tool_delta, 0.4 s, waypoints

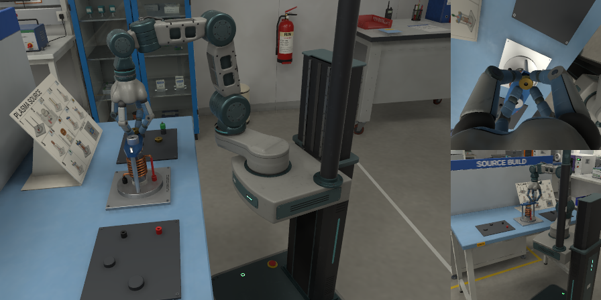R -298 484 1058, 0 100 0, 97 0 -25, 30, tips 0 -24 157, 24 0 157, 0 25 157, -23 0 158. Base. Camera 1552, -1 47 88, 100 3 0

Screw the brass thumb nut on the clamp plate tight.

R500500500500500504479t500512494i480500490m500482491r520500490 B500500500
